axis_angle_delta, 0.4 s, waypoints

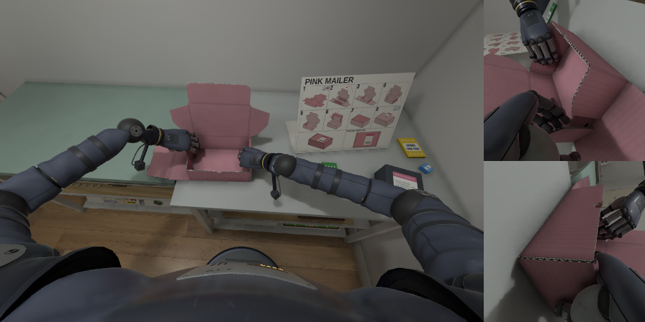R 522 2 829, 66 4 -75, -2 100 4, 4, tips 12 36 124, 20 54 124, 3 55 124, -13 55 122, -28 55 109. L 528 249 864, 40 1 -92, -4 100 0, 41, tips 15 -20 124, 21 -75 126, 4 -76 126, -12 -77 122, -27 -79 109. Base. Head 4 58. Camera 119 4 1457, 53 3 -85, 6 -100 0

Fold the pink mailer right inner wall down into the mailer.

right position: 0.1 0.0 -0.1; rotation: 0.33 -0.94 -0.03 0.7; gripper: 0.0; thumb: -0.1 3.2 -1.5; index: 0.0 -1.3 -0.6; middle: 0.1 -0.8 -0.4; ring: 0.1 -0.6 -0.3; little: 0.1 -0.2 -0.1
left position: 0.0 -0.3 -0.5; gripper: 3.2; thumb: 0.0 -0.5 0.0; index: 0.0 0.5 0.0; middle: 0.0 0.6 0.0; ring: 0.0 0.5 0.0; little: 0.0 0.5 0.0
base: 0.0 0.0 0.0
head: -0.1 -0.1
